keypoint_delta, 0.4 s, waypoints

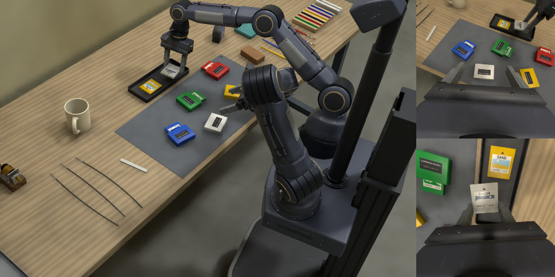R -46 1284 1577, -10 98 -18, -89 0 46, 56. L 144 1203 1315, -72 65 26, 34 0 94, 97. Base. Camera 1340, 5 73 69, 100 -6 0

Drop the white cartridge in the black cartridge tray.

R496515523475499499506499512 L500500501500501498500500498 B500500500
